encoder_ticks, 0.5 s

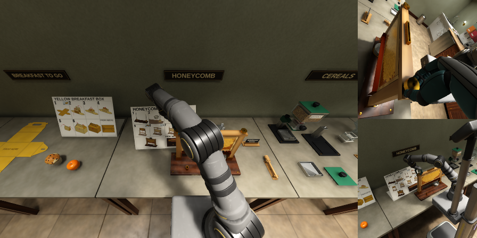R joints -36 36 -7 67 -12 111 154, 424 166 298, 0 0 -100, -58 -81 1, 20, tips 16 23 104, 17 57 105, 5 54 104. Torso joints 589. Base. Head 0 45. Camera 20 160 783, 71 0 -71, 0 -100 0
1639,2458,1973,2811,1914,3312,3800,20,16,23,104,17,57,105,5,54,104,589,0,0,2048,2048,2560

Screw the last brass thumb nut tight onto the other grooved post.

1641,2461,1971,2806,1914,3314,3800,27,14,20,104,17,61,106,5,57,105,589,0,0,2048,2047,2559
